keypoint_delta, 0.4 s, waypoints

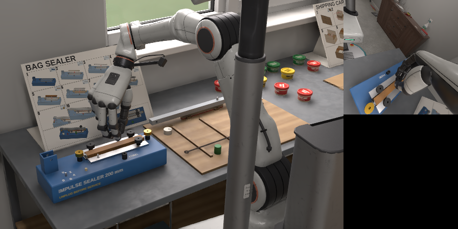R -158 756 1322, 0 100 0, -47 0 -88, 14, tips 22 48 176, 34 83 178, 9 83 178, -14 60 80, -31 59 72. Base. Camera 887, 0 47 88, 100 -1 0

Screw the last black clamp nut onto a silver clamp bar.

R458503461487500489511500509t502513496i498493498m500494497r500500500l501500501 B500500500
